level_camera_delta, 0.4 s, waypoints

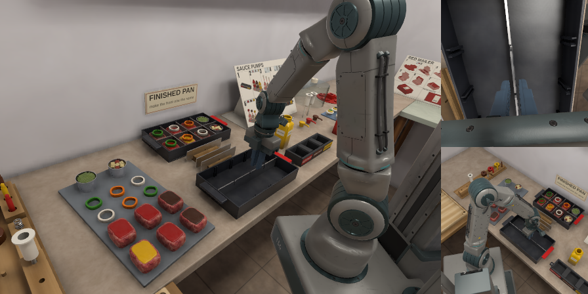R 183 509 732, 0 100 0, 69 0 -72, 12. Base. Camera 578, 6 53 85, 99 -12 0

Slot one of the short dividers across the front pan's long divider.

R420467524500498499504 B500500500
